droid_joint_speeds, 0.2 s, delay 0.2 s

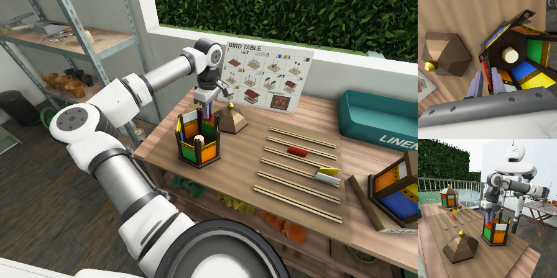R joints -63 100 81 99 79 97 71, 735 108 160, 0 0 -100, -95 33 0, 20. Torso joints 638. Base. Camera 247 14 577, 65 12 -75, 18 -98 0

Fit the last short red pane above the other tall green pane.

[0.02, 0.09, -0.10, -0.05, -0.10, 0.08, 0.00, 0.82, 0.000, 0.000, 0.000, 0.00]
